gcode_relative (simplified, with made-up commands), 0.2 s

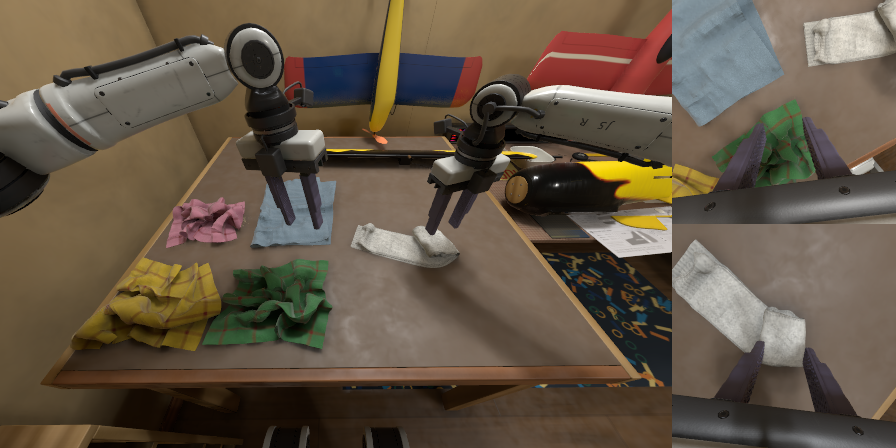R 513 -244 863, 1 -2 -100, 32 -95 2, 53. L 470 65 922, -5 -13 -99, -31 -94 14, 50. Base. Head 0 45. Camera 151 0 1227, 71 0 -71, 0 -100 0

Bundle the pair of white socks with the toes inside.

T1 G91 G1 X2.0 Y-12.6 Z0.8 A5.8 B1.6 C2.2 S56.5
